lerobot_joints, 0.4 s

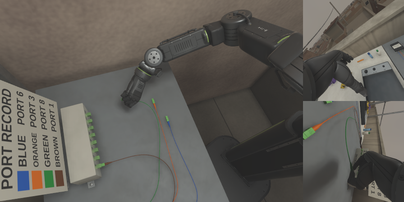R joints -48 49 37 94 113 -36 -120, 351 -558 58, 57 -37 -73, 59 80 5, 1, tips 15 29 90, 15 48 92, 5 37 55, -9 36 49, -18 34 44. L joints 148 29 -121 101 105 -67 64, 508 91 475, 0 0 -100, -100 0 0, 81, tips 13 10 103, 18 -89 104, 3 -90 105, -11 -90 102, -24 -88 86. Torso joints 761. Base. Camera 495 -247 744, -30 -32 -90, -79 62 4
{"right_j1.pos": -47.7, "right_j2.pos": 49.3, "right_j3.pos": 37.1, "right_j4.pos": 94.2, "right_j5.pos": 113.3, "right_j6.pos": -35.7, "right_j7.pos": -120.3, "right_grip.pos": 1, "right_thumb_x.pos": 14.6, "right_thumb_y.pos": 29.3, "right_thumb_z.pos": 90.1, "right_index_x.pos": 15.3, "right_index_y.pos": 47.7, "right_index_z.pos": 91.9, "right_middle_x.pos": 5.4, "right_middle_y.pos": 37.4, "right_middle_z.pos": 55.3, "right_ring_x.pos": -8.8, "right_ring_y.pos": 35.5, "right_ring_z.pos": 49.3, "right_little_x.pos": -18.0, "right_little_y.pos": 34.1, "right_little_z.pos": 44.4, "left_j1.pos": 148.2, "left_j2.pos": 28.9, "left_j3.pos": -121.3, "left_j4.pos": 101.4, "left_j5.pos": 105.4, "left_j6.pos": -67.0, "left_j7.pos": 64.2, "left_grip.pos": 100, "left_thumb_x.pos": 12.6, "left_thumb_y.pos": 10.3, "left_thumb_z.pos": 103.3, "left_index_x.pos": 17.7, "left_index_y.pos": -89.0, "left_index_z.pos": 104.3, "left_middle_x.pos": 3.3, "left_middle_y.pos": -89.5, "left_middle_z.pos": 105.3, "left_ring_x.pos": -10.5, "left_ring_y.pos": -90.1, "left_ring_z.pos": 102.1, "left_little_x.pos": -23.7, "left_little_y.pos": -87.9, "left_little_z.pos": 85.7, "t1.pos": 761.2, "forward.pos": 0.0, "left.pos": 0.0, "turn_left.pos": 0.0}

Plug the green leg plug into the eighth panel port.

{"right_j1.pos": -25.1, "right_j2.pos": 57.7, "right_j3.pos": 23.4, "right_j4.pos": 74.2, "right_j5.pos": 120.6, "right_j6.pos": -53.9, "right_j7.pos": -135.2, "right_grip.pos": 1, "right_thumb_x.pos": 14.4, "right_thumb_y.pos": 31.3, "right_thumb_z.pos": 89.0, "right_index_x.pos": 16.4, "right_index_y.pos": 44.4, "right_index_z.pos": 90.5, "right_middle_x.pos": 5.4, "right_middle_y.pos": 37.4, "right_middle_z.pos": 53.1, "right_ring_x.pos": -8.7, "right_ring_y.pos": 35.5, "right_ring_z.pos": 47.2, "right_little_x.pos": -18.0, "right_little_y.pos": 35.1, "right_little_z.pos": 43.4, "left_j1.pos": 148.2, "left_j2.pos": 28.9, "left_j3.pos": -121.4, "left_j4.pos": 101.5, "left_j5.pos": 105.4, "left_j6.pos": -67.0, "left_j7.pos": 64.2, "left_grip.pos": 100, "left_thumb_x.pos": 12.6, "left_thumb_y.pos": 10.3, "left_thumb_z.pos": 103.3, "left_index_x.pos": 17.7, "left_index_y.pos": -89.0, "left_index_z.pos": 104.3, "left_middle_x.pos": 3.3, "left_middle_y.pos": -89.5, "left_middle_z.pos": 105.3, "left_ring_x.pos": -10.5, "left_ring_y.pos": -90.1, "left_ring_z.pos": 102.1, "left_little_x.pos": -23.7, "left_little_y.pos": -87.9, "left_little_z.pos": 85.7, "t1.pos": 761.2, "forward.pos": 0.1, "left.pos": -0.1, "turn_left.pos": 0.0}
